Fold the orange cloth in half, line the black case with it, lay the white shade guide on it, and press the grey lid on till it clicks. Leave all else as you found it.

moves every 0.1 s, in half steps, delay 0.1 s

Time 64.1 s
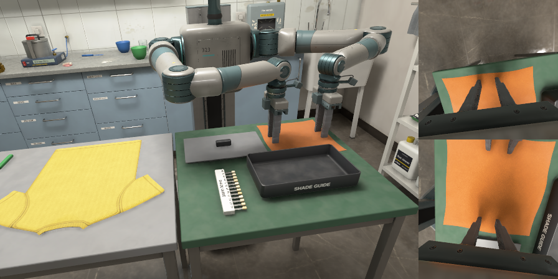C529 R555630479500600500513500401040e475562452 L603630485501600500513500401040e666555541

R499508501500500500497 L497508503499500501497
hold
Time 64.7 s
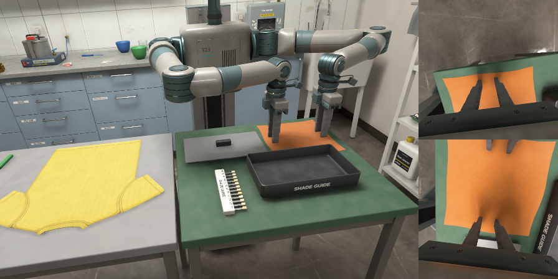C529 R555630479500600500513500401034e475562452 L603630486500600500513500401034e666555541

R497508500500500500497 L497508500499500501497
hold
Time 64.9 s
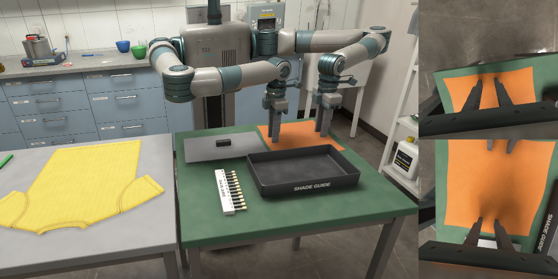C529 R555630479500600500513500401032e475562452 L603630485501600500513500401032e666555541

R497508500500500500497 L497508500499500501497
hold
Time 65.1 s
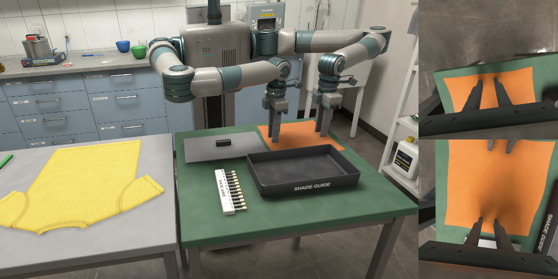C529 R555630479500600500513500401030e475562452 L603630486500600500513500401030e666555541

R499508499500500500497 L499508499500500500497
hold
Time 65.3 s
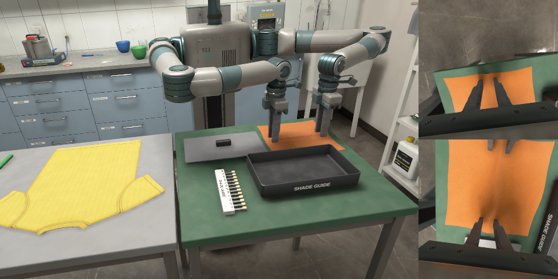C529 R555630479500600500513500401028e475562452 L603630485500600500513500401028e666555541

R497508500500500500497 L499508499499500501497
hold
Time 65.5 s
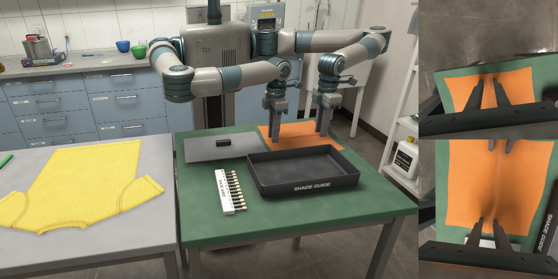C529 R555630479500600500513500401027e475562452 L603630485500600500513500401027e666555541

R497508500500500500497 L497508500499500501497
hold
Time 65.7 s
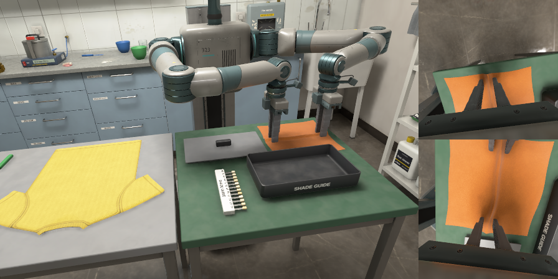C529 R555630479500600500513500401025e475562452 L603630485500600500513500401025e666555541

R497508500500500500497 L497508500500500500497
hold
